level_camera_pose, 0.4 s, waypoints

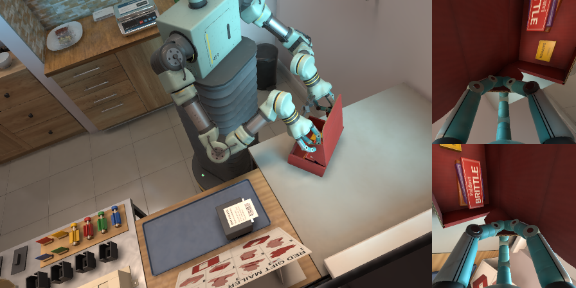R 248 847 530, 55 77 -33, 31 -55 -77, 0, tips 0 -6 145, 4 3 146, -9 5 146. L 355 847 702, 53 77 -35, -83 55 -7, 0, tips 0 4 146, 5 -4 145, -9 -6 146. Base. Camera 1802, -13 82 56, 99 16 0
R562712383555577467531445423000t500500500i500500500m500500500 L589712426553577465417555493000t500500500i500500500m500500500 B500500500

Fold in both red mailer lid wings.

R555721387571552453507428431032t500524483i470483471m531482473 L582721430574552457435572476034t500474481i471518473m532520471
